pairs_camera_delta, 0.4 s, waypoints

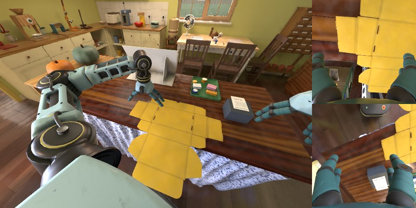R 436 73 358, 0 70 71, -78 -44 44, 112, tips 19 -66 131, 19 66 131, -19 66 131, -19 -66 131. L -53 -14 566, 1 70 71, 97 16 -17, 112, tips 19 88 117, 19 -89 117, -19 -89 117, -19 89 117. Base. Head 39 45. Camera 1414, 0 -70 -71

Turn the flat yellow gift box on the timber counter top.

R: position x=+0 y=+0 z=+0 rotation rx=+0.1 ry=+0.0 rz=+0.0 | L: position x=-18 y=-3 z=+32 rotation rx=-0.4 ry=-25.9 rz=-26.2 thumb thumb_x=+0 thumb_y=-3 thumb_z=+1 index index_x=+0 index_y=+4 index_z=+2 middle middle_x=+0 middle_y=+4 middle_z=+2 ring ring_x=+0 ring_y=-4 ring_z=+2 | base forward=+0 left=+0 turn_left=+0.0
